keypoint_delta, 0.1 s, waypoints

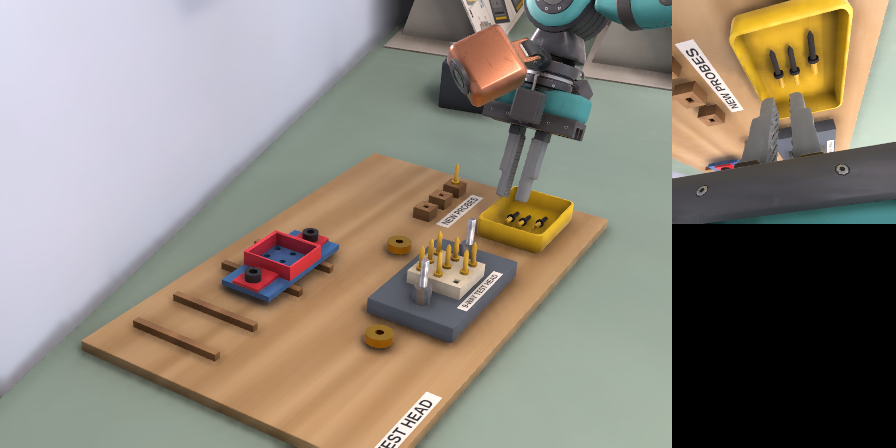R 232 514 1093, -22 91 -35, 85 0 -53, 12. Camera 575, 2 46 89, 100 -5 0

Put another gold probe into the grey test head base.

R477469509516511526516511526
